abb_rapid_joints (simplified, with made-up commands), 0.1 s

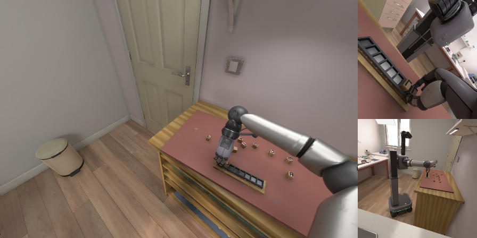R joints 104 55 75 93 -50 -97 -108, 420 -181 905, 4 -2 -100, -83 56 -5, 9, tips 13 23 104, 13 53 106, 6 37 61, -8 34 54. Torso joints 691. Base. Head 0 40. Camera 135 -2 1374, 77 0 -64, 0 -100 0
MoveAbsJ [103.9,55.0,75.3,93.3,-49.8,-97.4,-108.1], v10, fine, tool0;
g_MoveTo 9.3;
Set_thumb [12.6,23.0,104.3];
Set_index [12.6,53.4,105.6];
Set_middle [5.7,36.5,60.6];
Set_ring [-8.5,34.0,53.8];
Set_torso [691.1];
Set_base [0.0,0.0,0.0];
Set_head [0.0,40.1];

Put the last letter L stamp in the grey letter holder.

MoveAbsJ [103.1,54.3,75.2,91.2,-48.3,-98.4,-109.2], v100, fine, tool0;
g_MoveTo 6.6;
Set_thumb [12.8,25.5,104.6];
Set_index [12.6,51.4,104.9];
Set_middle [5.7,36.6,59.9];
Set_ring [-8.4,34.0,53.2];
Set_head [0.1,40.1];
